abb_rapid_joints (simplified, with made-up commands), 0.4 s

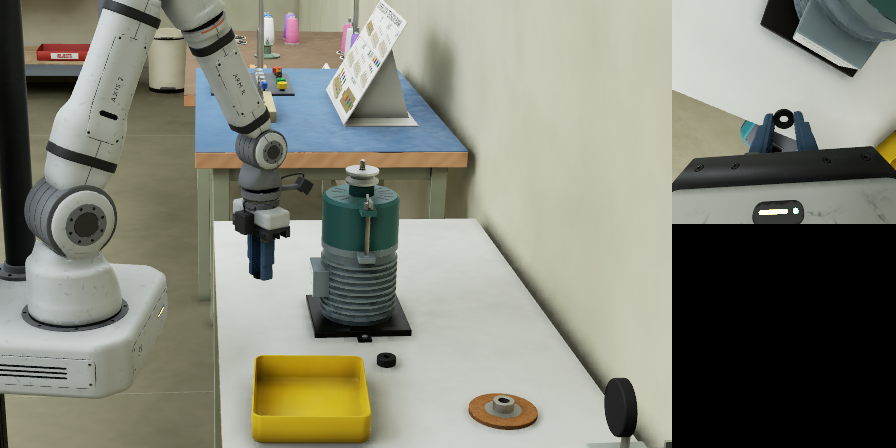R joints -40 16 137 0 27 -2, 327 220 814, 0 0 -100, 67 -74 0, 25. Torso joints 407. Base. Camera 558 -1609 1531, -5 95 -32, 100 6 3
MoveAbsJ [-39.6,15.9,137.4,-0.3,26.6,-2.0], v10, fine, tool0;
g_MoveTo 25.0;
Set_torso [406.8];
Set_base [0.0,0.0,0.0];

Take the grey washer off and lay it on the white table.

MoveAbsJ [-39.9,28.1,138.7,-0.6,13.2,5.3], v200, fine, tool0;
g_MoveTo 15.5;
Set_base [0.2,0.0,0.0];
